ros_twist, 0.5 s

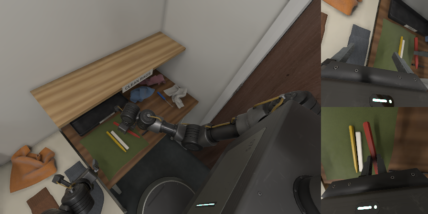R 551 -48 64, 17 4 -98, 25 -97 0, 15. L 493 233 119, 58 -21 -79, 0 -97 26, 110. Camera 224 172 868, 30 -49 -82, -73 -67 13

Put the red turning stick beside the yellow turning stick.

right_twist: {linear: {x: 0.000, y: 0.066, z: -0.012}, angular: {x: -0.01, y: 0.01, z: -0.40}}
right_gripper: {position: 0.000}
left_twist: {linear: {x: 0.000, y: 0.000, z: 0.000}, angular: {x: 0.00, y: 0.00, z: 0.00}}
left_gripper: {position: 0.110}
